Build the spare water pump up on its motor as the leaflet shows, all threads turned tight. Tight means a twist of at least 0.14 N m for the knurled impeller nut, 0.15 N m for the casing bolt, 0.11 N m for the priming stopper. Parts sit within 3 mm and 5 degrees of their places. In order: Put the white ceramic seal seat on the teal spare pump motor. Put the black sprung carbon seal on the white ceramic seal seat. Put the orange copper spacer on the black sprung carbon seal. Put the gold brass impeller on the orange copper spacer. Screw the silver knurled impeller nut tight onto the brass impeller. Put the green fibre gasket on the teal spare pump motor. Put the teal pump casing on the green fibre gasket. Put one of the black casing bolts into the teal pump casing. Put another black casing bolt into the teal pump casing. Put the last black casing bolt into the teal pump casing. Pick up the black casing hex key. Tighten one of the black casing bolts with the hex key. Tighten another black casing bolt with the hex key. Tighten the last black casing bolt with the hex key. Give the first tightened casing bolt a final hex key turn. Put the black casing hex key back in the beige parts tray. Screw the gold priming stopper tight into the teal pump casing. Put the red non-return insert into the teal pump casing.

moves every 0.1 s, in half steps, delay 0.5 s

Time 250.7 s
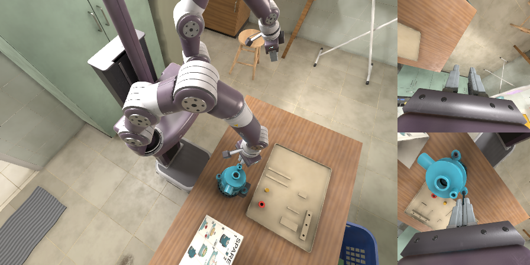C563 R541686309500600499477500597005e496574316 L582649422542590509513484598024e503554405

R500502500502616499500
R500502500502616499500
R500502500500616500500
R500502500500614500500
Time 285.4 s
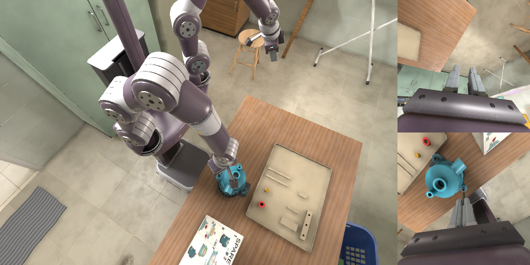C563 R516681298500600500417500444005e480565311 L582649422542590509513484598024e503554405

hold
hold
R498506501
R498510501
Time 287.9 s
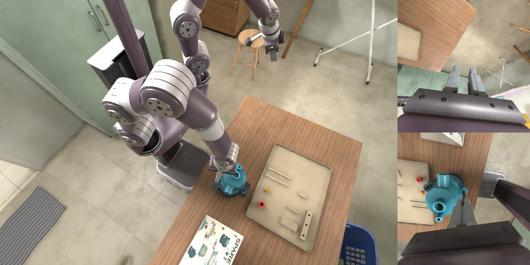C563 R517685297500600499414500551005e483567309 L582649422542590509513484598024e503554405

R499502503502618499500
R499502503502616499500
R499502503502618499500
R501502502502618499500
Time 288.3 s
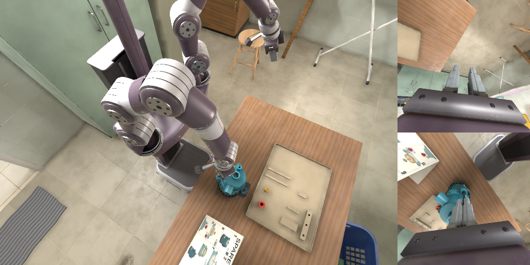C563 R516685298499600500470500595005e483567309 L582649422542590509513484598024e503554405

R501502502502616499500
R501502502502618499500
R500502500502620499500
R500502500502616499500
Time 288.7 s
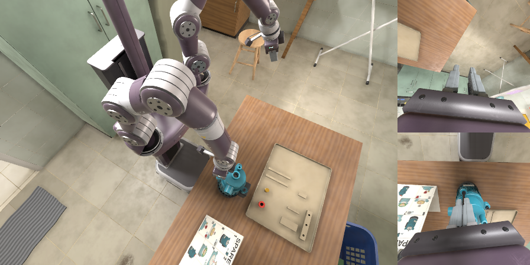C563 R516685298500600500552501586005e483567310 L582649422542590509513484598024e503554405

R500502500500618500500
R500502500500616500500
R500502500500618500500
R500502500502618499500
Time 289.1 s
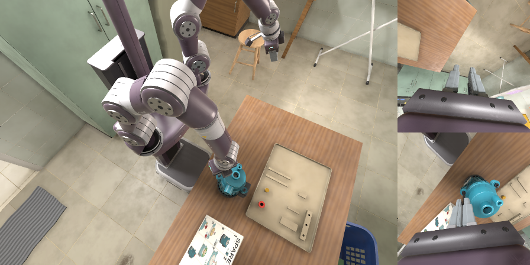C563 R517686298500600500600500508005e484568309 L582649422542590509513484598024e503554405

R499502498502618499500
R499502498502616499500
R500502500500608500500
R500502500500572500500
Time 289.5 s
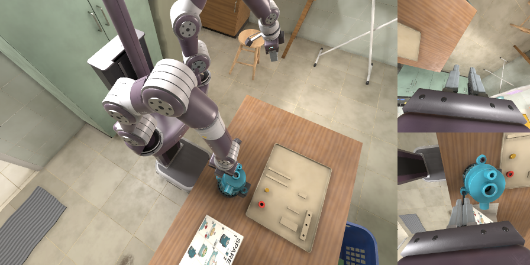C563 R517686298499600500572500431005e484568309 L582649422542590509513484598024e503554405

R498502501500528500500
hold
hold
R498494501502494499500
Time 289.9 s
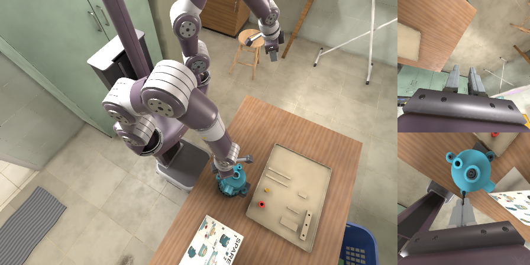C563 R517686298500600501508501400005e484568309 L582648422542590509513484598024e503554405

R498486501502480499500
R498482501500442500500
R498484501499404498500
R497490502499386498500
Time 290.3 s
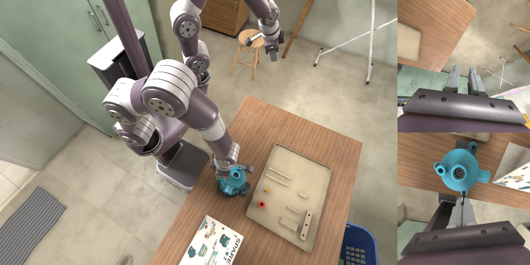C563 R517686298500600500487500401005e484568309 L582649422542590509513484598024e503554405

R497496502500382500500
R497498499500380500500
R497498499500382500500
R497498499500380500500
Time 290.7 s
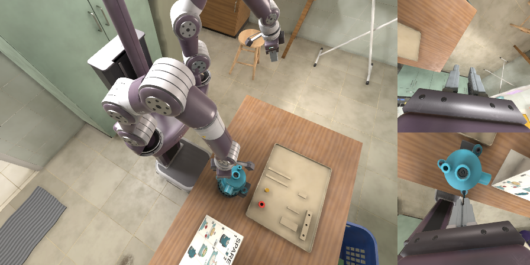C563 R517683298500600500526500403005e482566310 L582649422542590509513484598024e503554405

R496498501500380500500
R497500499500380500500
R497500499500380500500
R497498499500380500500
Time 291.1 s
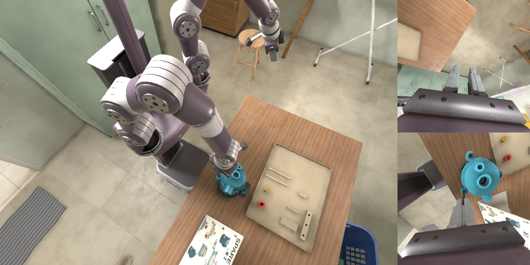C563 R517682298500600500585500447005e481566310 L582649422542590509513484598024e503554405

R496498498500380500500
R496498498499380498500
R496500498499382498500
R497500499500380500500
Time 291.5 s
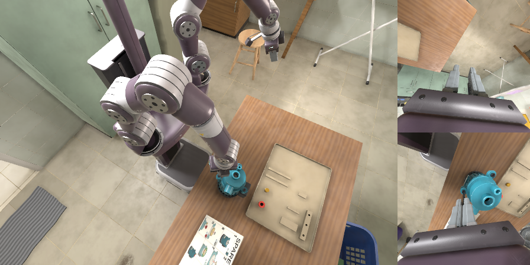C563 R517683298500600500595500531005e481566310 L582649422542590509513484598024e503554405

R499498498498380501500
R499498498499380498500
R499498498499382498500
R499500498500380500500
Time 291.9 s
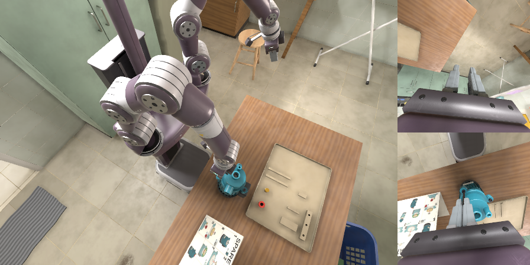C563 R517682298500600500537500593005e481566310 L582649422542590509513484598024e503554405

R499498498498378501500
R499498498499378498500
R500498500499382498500
R500500500500380500500
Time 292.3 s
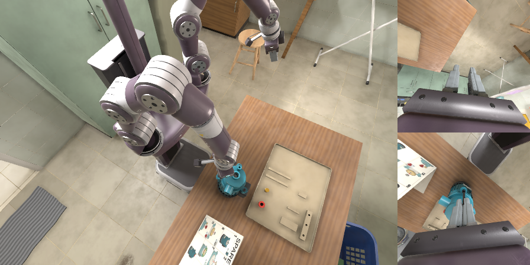C563 R517682298500600500444500583005e481566310 L582649422542590509513484598024e503554405

R500500500500386500500
R500498500499428498500
R498498501499472498500
hold
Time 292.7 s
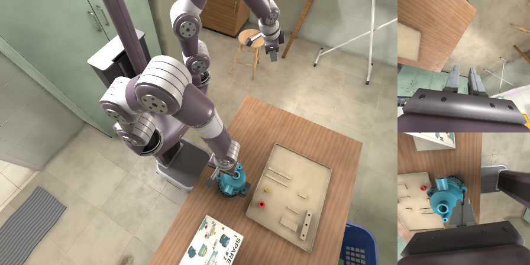C563 R517682297500600500402500521005e481566310 L582649422542590509513484598024e503554405

R497498499
hold
R499504498
R497508499
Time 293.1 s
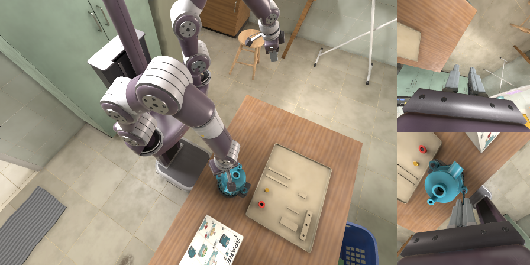C563 R517682297500600499409500458005e481566310 L582649422542590509513484598024e503554405

R497510499
R497508499500498500500
R497510499
R497510499500508500500
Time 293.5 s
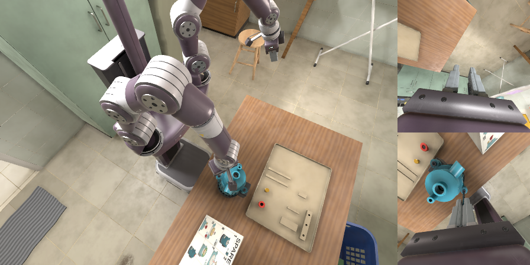C563 R517683297500600500409500458005e481566310 L582649422542590509513484598024e503554405

R497508499500550500500
R497502499500594500500
R497502499502618499500
R497502499503622501500
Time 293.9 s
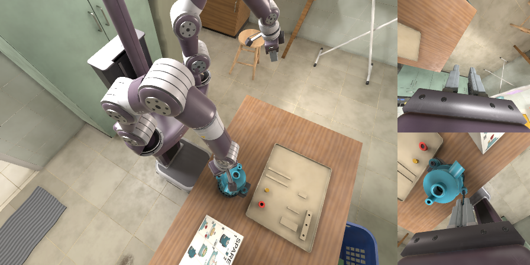C563 R517685297500600500410500457005e483567309 L582649422542590509513484598024e503554405

R497502499503624501500
R497502502500622500500
R497502502500622500500
R498502501502622499500
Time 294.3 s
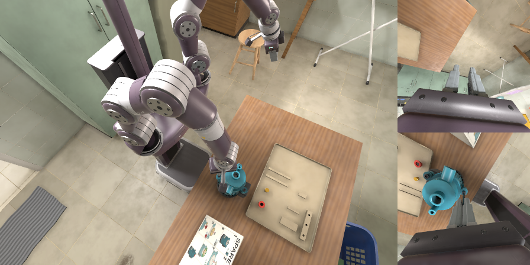C563 R517686297500600500401500510005e483568309 L582649422542590509513484598024e503554405

R498502501503622501500
R498502501502624499500
R499502503502624499500
R499502503502624499500
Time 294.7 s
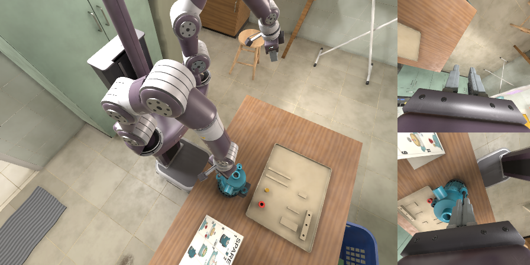C563 R516686298500600499454501589005e483568309 L582649422542590509513484598024e503554405

R501502502502622499500
R501502502502624499500
R500502500500622500500
R500502500500622500500
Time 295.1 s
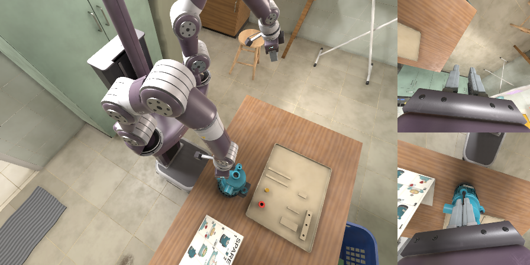C563 R516686298500600500530500596005e483568309 L582649422542590509513484598024e503554405

R500502500500622500500
R502502499502624499500
R501502497501622497500
R499502498499624498500
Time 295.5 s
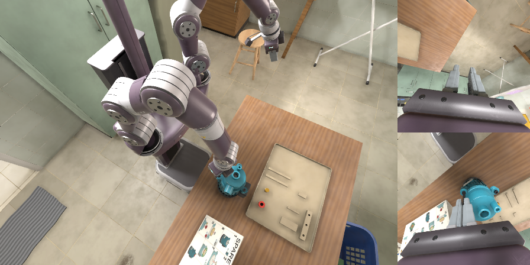C563 R517686298500600500596500528005e484568309 L582649422542590509513484598024e503554405

R499502498500622500500
R499502498500622500500
R499502498500624500500
R499502498500614500500
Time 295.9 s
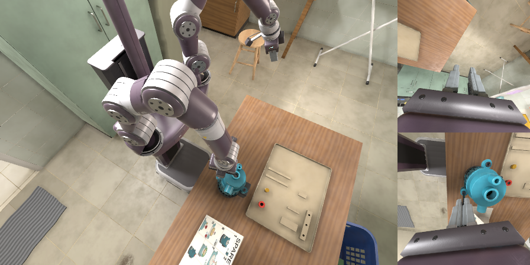C563 R517686298500600500588500452005e484568309 L582649422542590509513484598024e503554405

R499502498500576500500
hold
R499502498500506500500
hold
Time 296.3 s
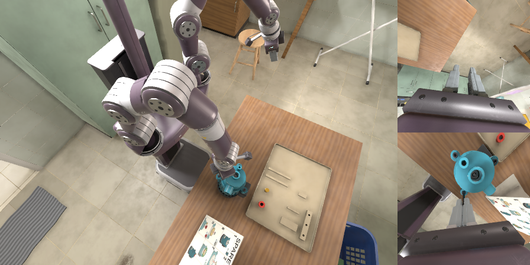C563 R517686298500600500520500402005e484568309 L582649422542590509513484598024e503554405

R499500498
R498494501500494500500
R498486501500480500500
R498480501500440500500
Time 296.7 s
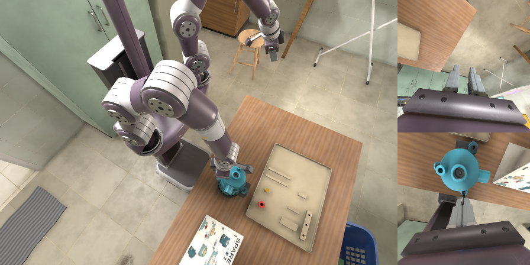C563 R517686298500600500487500401005e484568309 L582649422542590509513484598024e503554405

R498482501500404500500
R497490502500386500500
R497496502500382500500
R497500499500380500500
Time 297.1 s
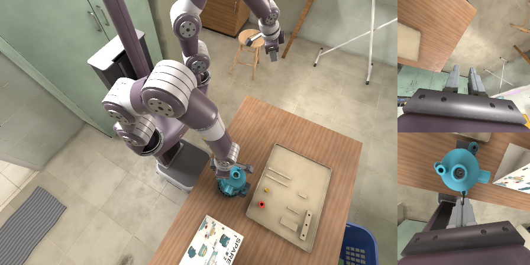C563 R517684298500600500498500400005e483567309 L582649422542590509513484598024e503554405

R497500499502380499500
R496500501502380499500
R496498501500380500500
R496498501499380498500
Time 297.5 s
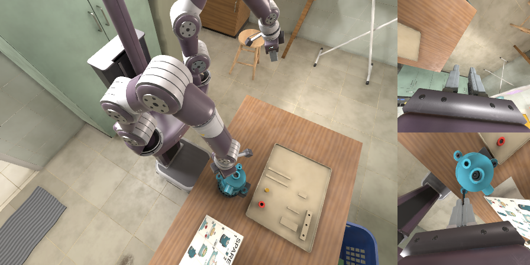C563 R517683298500600500564500423005e482566310 L582649422542590509513484598024e503554405

R497498499499378498500
R497500499500378500500
R496498498498380501500
R496498498500380500500
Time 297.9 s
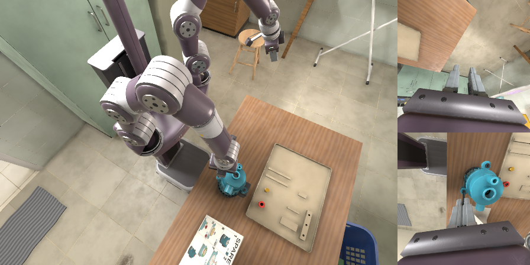C563 R517683298500600500600500499005e481566310 L582649422542590509513484598024e503554405

R497498499500380500500
R499500498500380500500
R499500498499378498500
R498498497499378498500
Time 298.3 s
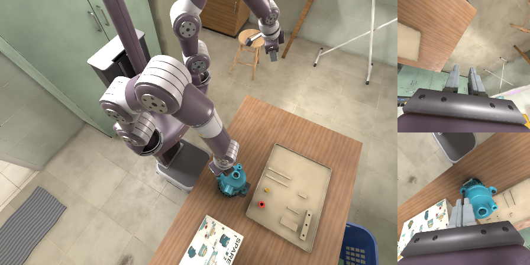C563 R517683298500600500565500576005e481566310 L582649422542590509513484598024e503554405

R498498497499380498500
R499498498497380499500
R499500498497378499500
R500498500500380500500
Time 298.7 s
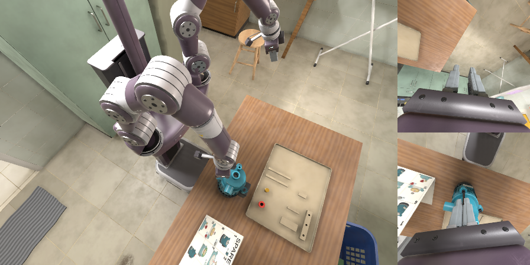C563 R517683298500600500473500596005e481566310 L582649422542590509513484598024e503554405

R500498500500380500500
R500498500500380500500
R500500500499388498500
R500500500499428498500
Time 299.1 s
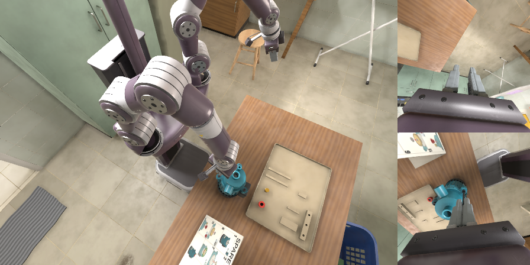C563 R517683297500600499414500550005e481566310 L582649422542590509513484598024e503554405

R497498499500472500500
R497498499
hold
hold
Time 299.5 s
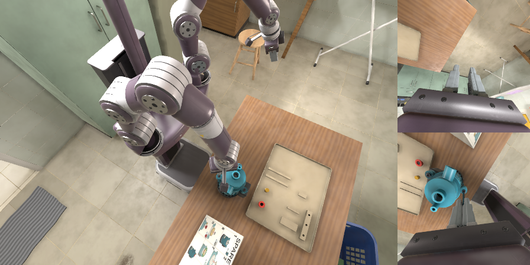C563 R517683297500600500408500462005e481566310 L582649422542590509513484598024e503554405

hold
R500504500
R500508500
R498510501
R497508499
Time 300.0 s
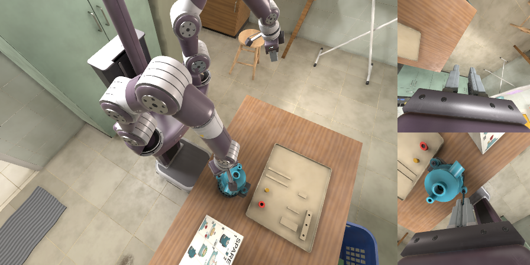C563 R517683297500600500410500457005e481566310 L582649422542590509513484598024e503554405

R497510499
R497510499500508500500
R497506499500548500500
R497502499500594500500
R497502499502618499500
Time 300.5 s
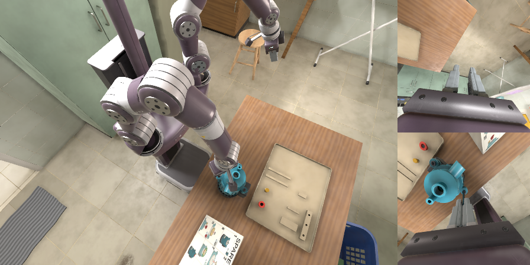C563 R517685297500600500410500457005e483567309 L582649422542590509513484598024e503554405

R497502499502622499500
R498502501500622500500
R498502501500624500500
R498502501502624499500
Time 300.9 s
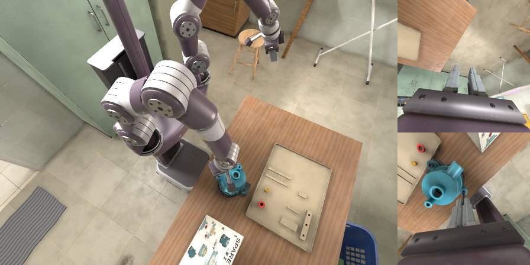C563 R517686297500600500402500478005e484568309 L582649422542590509513484598024e503554405

R498502501502624499500
R499502503502624499500
R501502502502624499500
R501502502502622499500
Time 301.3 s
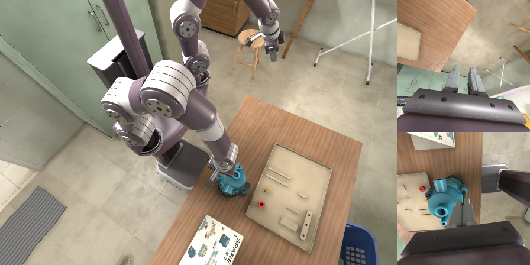C563 R517686297500600499428500569005e483568309 L582649422542590509513484598024e503554405

R501502502502624499500
R501502502502624499500
R501502502501622497500
R503502501501624497500
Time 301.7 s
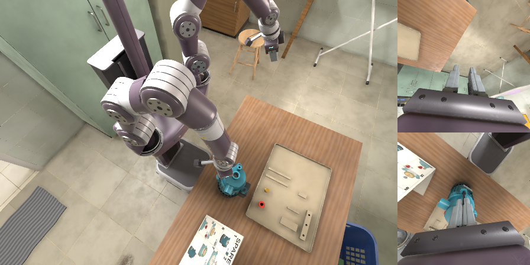C563 R516686298500600499508501600005e483568309 L582649422542590509513484598024e503554405

R502502499502622499500
R502502499502624499500
R502502499500624500500
R502502499499624498500
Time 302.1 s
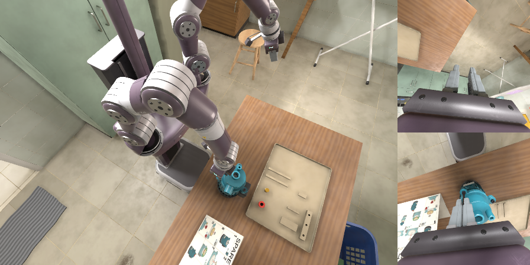C563 R517686298500600500582501557005e484568309 L582649422542590509513484598024e503554405

R501502497501622497500
R501502497501622497500
R501502497500624500500
R501502497500624500500
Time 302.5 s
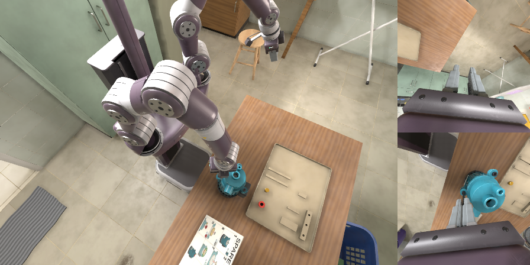C563 R517686298499600500596501472005e484568309 L582649422542590509513484598024e503554405

R499502498499614498500
R499502498499576498500
hold
hold
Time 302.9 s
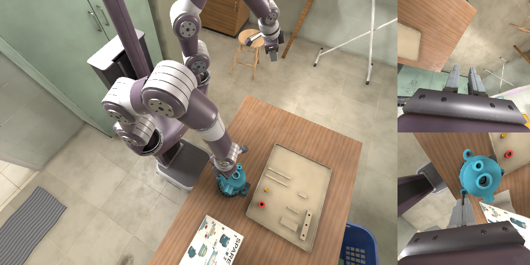C563 R517686298500600500539501408005e484568309 L582648422542590509513484598024e503554405

R500502500
R500500500
R500492500499494498500
R500484500501480497500
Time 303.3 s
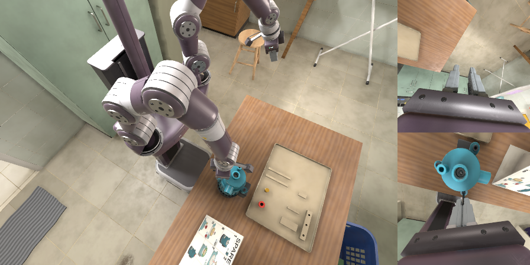C563 R517686298500600500486500401005e484568309 L582649422542590509513484598024e503554405

R500480500502442499500
R498484501500404500500
R497492502500386500500
R498496501500382500500
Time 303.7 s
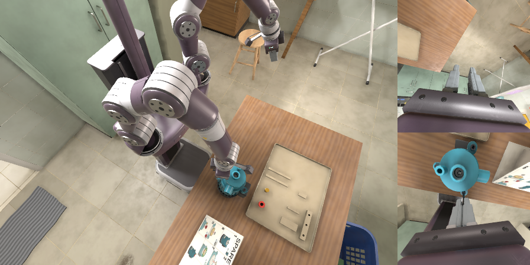C563 R517686298500600500486500401005e484568309 L582649422542590509513484598024e503554405

R497498499500380500500
R497498499499378498500
R496500501500378500500
R497500502500382500500
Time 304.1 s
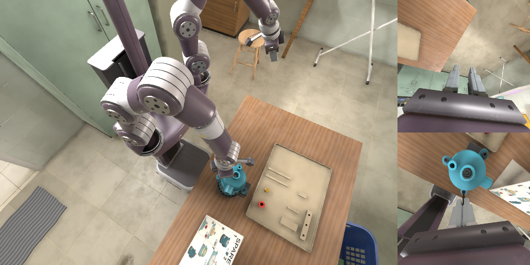C563 R517683298500600500535500406005e482566310 L582649422542590509513484598024e503554405

R498498501500382500500
R497498499500380500500
R496498498500380500500
R496500498500380500500
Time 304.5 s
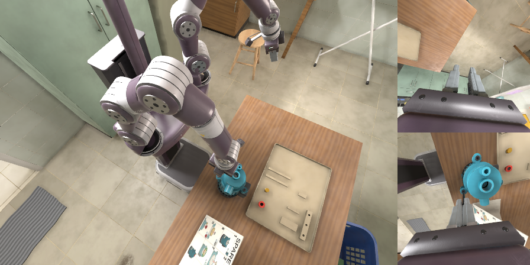C563 R517683298500600500594500467005e481566310 L582649422542590509513484598024e503554405

R497500499500380500500
R497498499500380500500
R497498499499380498500
R497498499499378498500
